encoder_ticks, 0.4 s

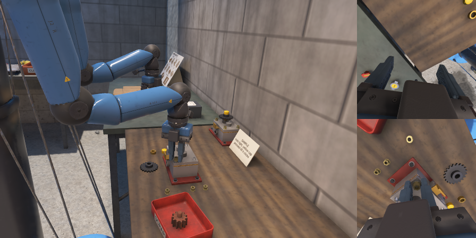R joints -25 5 89 0 -94 145, 432 -54 90, 0 0 -100, -87 50 0, 21. L joints 23 -1 111 0 -109 -67, 395 347 171, 0 0 -100, -70 -71 0, 94. Torso joints 823. Base. Camera 257 -781 517, 22 91 -36, 97 -22 4
1765,2105,3058,2046,980,3695,21,2307,2033,3308,2049,806,1281,94,823,0,0,2048

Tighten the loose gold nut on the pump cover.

1764,2106,3058,2045,979,3626,21,2307,2033,3308,2049,806,1281,94,823,0,0,2048
